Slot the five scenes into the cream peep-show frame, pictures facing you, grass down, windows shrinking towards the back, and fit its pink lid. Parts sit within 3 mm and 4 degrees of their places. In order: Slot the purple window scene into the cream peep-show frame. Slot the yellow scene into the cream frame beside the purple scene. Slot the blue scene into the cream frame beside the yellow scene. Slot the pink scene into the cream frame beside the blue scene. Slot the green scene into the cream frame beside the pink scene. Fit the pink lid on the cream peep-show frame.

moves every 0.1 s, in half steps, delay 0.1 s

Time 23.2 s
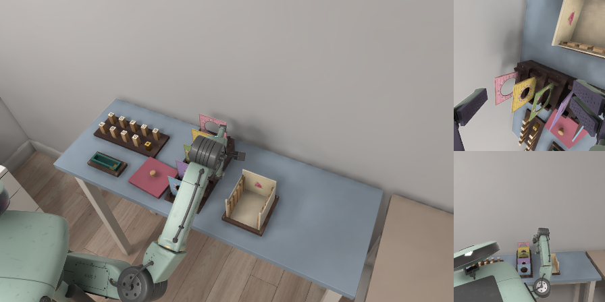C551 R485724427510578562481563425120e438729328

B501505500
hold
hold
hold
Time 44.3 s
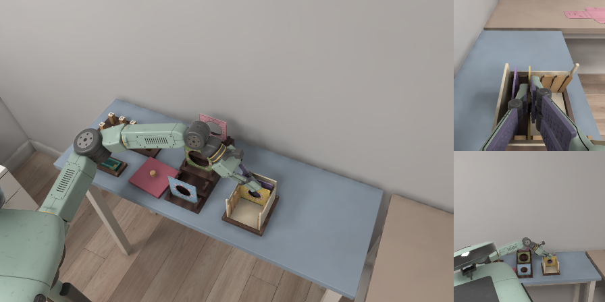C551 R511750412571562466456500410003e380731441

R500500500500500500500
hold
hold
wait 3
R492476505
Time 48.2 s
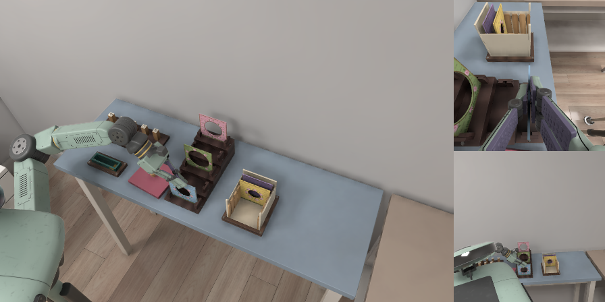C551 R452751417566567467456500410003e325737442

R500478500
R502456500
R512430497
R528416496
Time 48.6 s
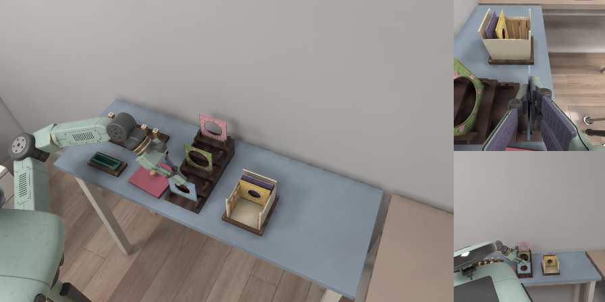C551 R452745417566568467456500410003e326735442

R550412493
R567418489
R581432484
R587444482
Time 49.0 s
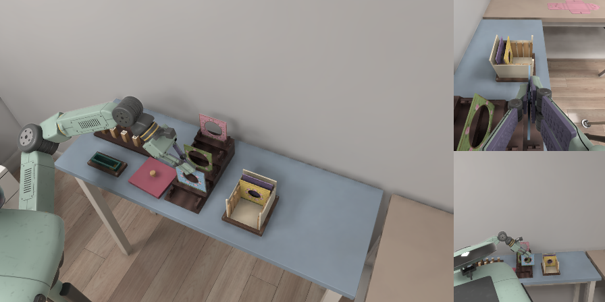C551 R463728415566568467456499410003e338724442

R595456481
R601464481e608484492
R603478481e610496490
R605488479e607498483
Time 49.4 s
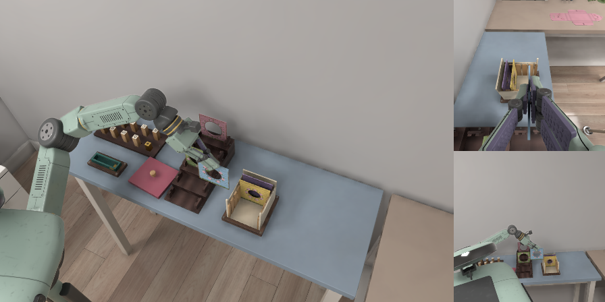C551 R482719412566568467455499410003e358716440

R603500479e605510481
R597508479e597516479
R579514484
R557516488
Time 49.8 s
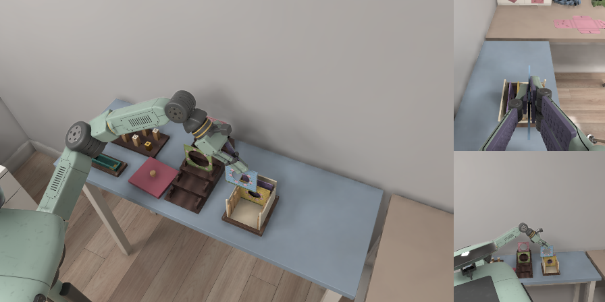C551 R503718407566568467456499410003e380717436

R528512496
hold
R500502502
hold
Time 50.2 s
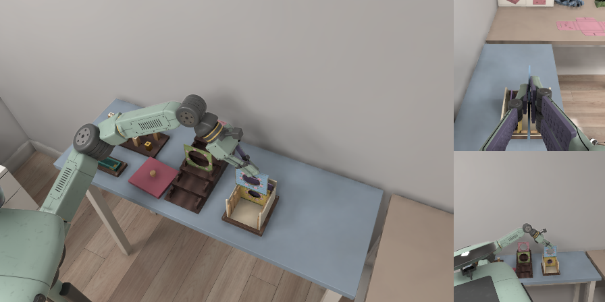C551 R508720406566567467456500410003e386718434

R500506500
R502522500
R502540500
R502544502
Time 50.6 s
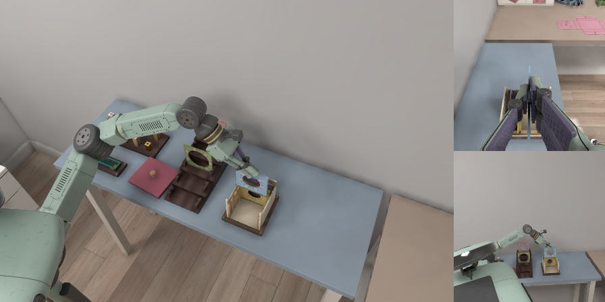C551 R508723406566568467456500410003e386719434

R500538500
R500530500
R500530498
R500542500
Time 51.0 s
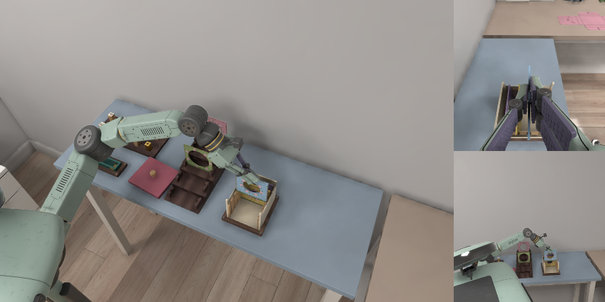C551 R509730406566567467456500410003e385723437

R500556500
R500566502
R500566500
R500556500
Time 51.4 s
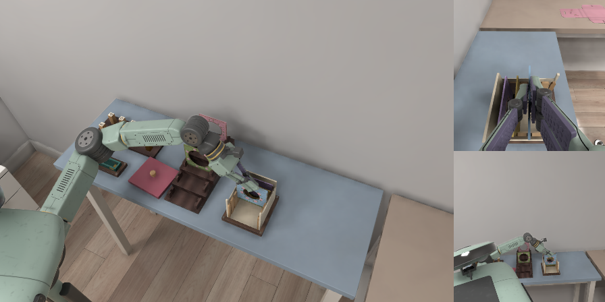C551 R509740406566567467456500410003e383728439

R500540500
R498524500
hold
hold
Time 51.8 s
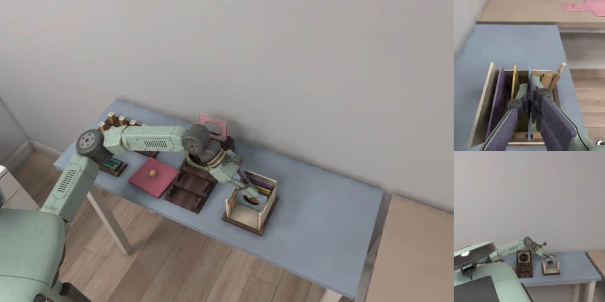C551 R508749406566567467456500410003e382732440

hold
R500502500500500502510
R500502500500500502503
hold
hold
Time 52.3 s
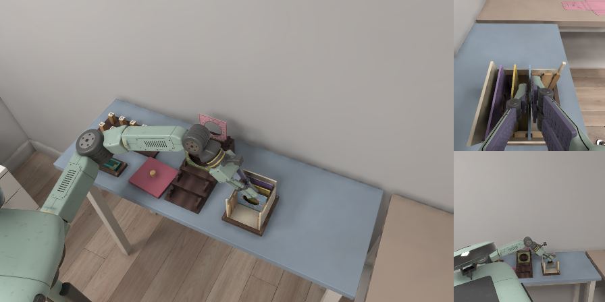C551 R508750406566568467456500410006e382732440

hold
hold
R494474504
R487446511500500498514
R476424528
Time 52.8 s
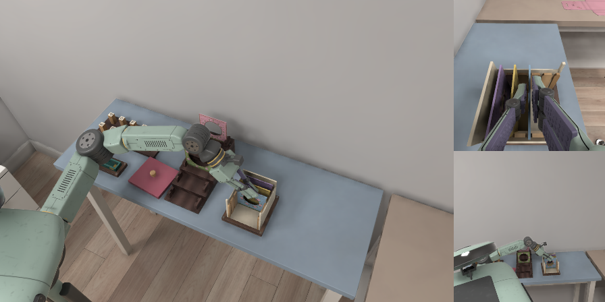C551 R508748406566568467456499410008e382731440

R467424546500500498500
R461432569498500496500
R458448583
R457460595498500496500
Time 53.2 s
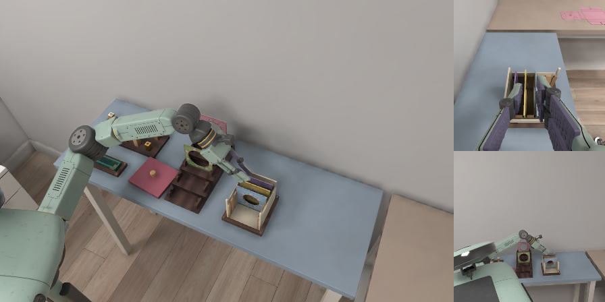C551 R502733415567566467456500410022e377727441

R457468597
R457476599498500496500
R457478599498500496500
R457484599
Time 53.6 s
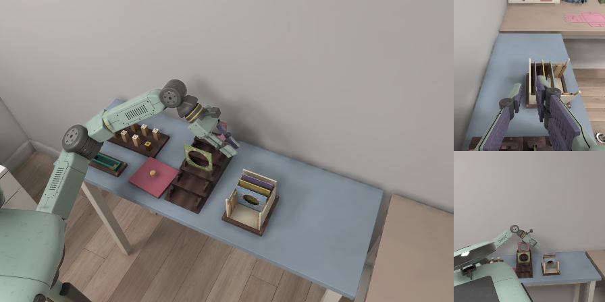C551 R493726435569564466456500410022e371728442

R457486599498500496500
R455490601
R457494599500500496500
R466496581500500498500
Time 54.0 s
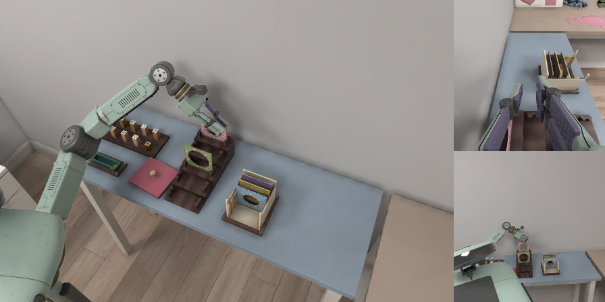C551 R483723456571562465456500410022e369729443

R476502560500498498500
R488502533
R497502512
hold
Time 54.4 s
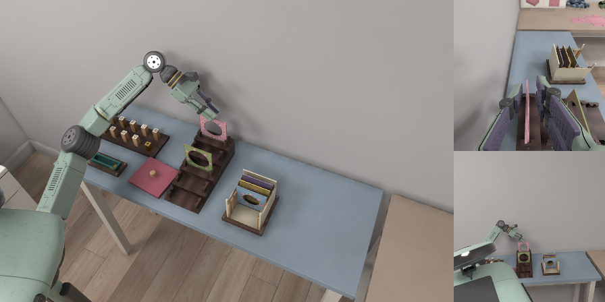C551 R477723469572560465456500410022e370729443

hold
hold
hold
R496520500
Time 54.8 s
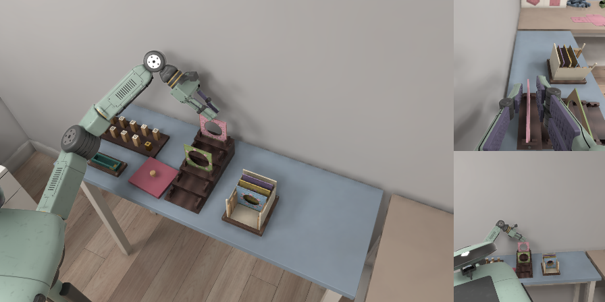C551 R478723469572560465457500410022e370729443

R494540502500502500492
R494548504
R496536502
R498520498
